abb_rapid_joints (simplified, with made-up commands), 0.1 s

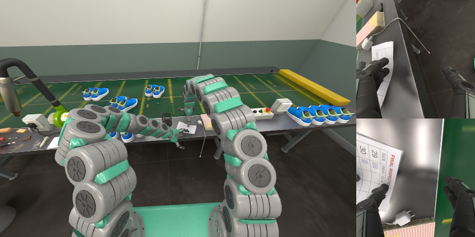R joints 3 17 -10 16 13 18 3, 745 -114 807, 13 1 -99, 99 6 13, 116, tips 0 -66 146, 12 67 147, -12 67 147. L joints -26 13 37 29 -28 3 -31, 567 -80 767, 21 -68 -70, -82 26 -50, 110, tips 0 64 146, 12 -63 147, -12 -64 146. Camera 32 -4 1496, 72 -3 -69, -5 -100 0
T_ROB_R: MoveAbsJ [2.7,17.4,-9.6,16.5,12.8,17.8,3.0], v10, fine, tool0;
T_ROB_R: g_MoveTo 116.1;
T_ROB_R: Set_thumb [0.0,-66.3,146.2];
T_ROB_R: Set_index [11.5,66.9,146.5];
T_ROB_R: Set_middle [-11.5,66.9,146.6];
T_ROB_L: MoveAbsJ [-26.0,13.0,36.6,29.2,-27.9,3.0,-31.3], v10, fine, tool0;
T_ROB_L: g_MoveTo 110.3;
T_ROB_L: Set_thumb [0.0,64.0,145.8];
T_ROB_L: Set_index [11.5,-63.0,147.0];
T_ROB_L: Set_middle [-11.5,-63.9,146.3];

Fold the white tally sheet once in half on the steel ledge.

T_ROB_R: MoveAbsJ [3.0,16.5,-8.9,16.8,12.6,18.2,1.5], v150, fine, tool0;
T_ROB_R: g_MoveTo 126.1;
T_ROB_R: Set_thumb [0.0,-83.0,140.6];
T_ROB_R: Set_index [11.5,83.6,140.5];
T_ROB_R: Set_middle [-11.5,83.5,140.5];
T_ROB_L: MoveAbsJ [-26.0,13.0,36.6,29.2,-27.9,3.1,-31.3], v10, fine, tool0;
T_ROB_L: g_MoveTo 108.3;
T_ROB_L: Set_thumb [0.0,64.1,145.7];
T_ROB_L: Set_index [11.5,-63.3,146.9];
T_ROB_L: Set_middle [-11.5,-59.1,147.2];
